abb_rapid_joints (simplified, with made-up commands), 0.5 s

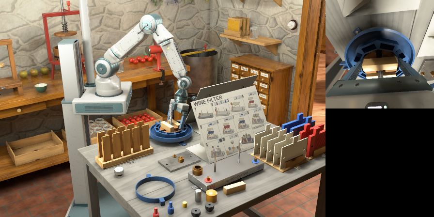R joints 21 43 -4 110 -18 37 -43, 446 -232 65, -23 -16 -96, 56 -83 0, 106. Torso joints 602. Base. Camera 453 -2073 882, -4 93 -37, 100 3 -2
MoveAbsJ [21.0,43.3,-4.2,110.0,-18.3,36.8,-42.9], v10, fine, tool0;
g_MoveTo 106.0;
Set_torso [601.8];
Set_base [0.0,0.0,0.0];

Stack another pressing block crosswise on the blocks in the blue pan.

MoveAbsJ [21.0,36.2,-4.6,107.3,-9.6,48.6,-34.4], v150, fine, tool0;
